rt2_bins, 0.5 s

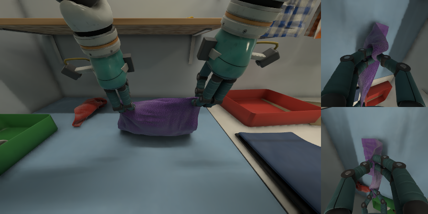R 444 -98 177, 39 11 -91, -92 0 -39, 0, tips 0 -8 147, 12 4 147, -12 4 148. L 465 91 154, 41 -4 -91, 90 16 40, 0, tips 0 11 146, 12 -7 146, -12 -5 148. Base. Head 0 29. Camera 199 0 288, 88 0 -48, 0 -100 0

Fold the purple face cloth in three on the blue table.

0 106 129 104 128 143 128 255 128 128 128 128 128 128 128 128 128 107 128 104 124 145 128 255 128 128 128 128 128 128 128 128 128 128 128 128 128 128
